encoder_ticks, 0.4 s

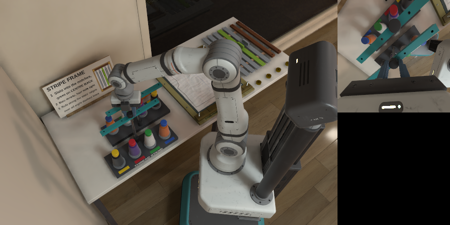R joints 11 6 114 0 59 74, 472 -80 1051, 0 0 -100, -100 -9 0, 27. Torso joints 469. Base. Camera 213 562 1998, 9 -57 -82, -99 -10 -4
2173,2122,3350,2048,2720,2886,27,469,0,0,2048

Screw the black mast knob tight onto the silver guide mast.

2174,2124,3348,2049,2722,3389,21,469,0,0,2048
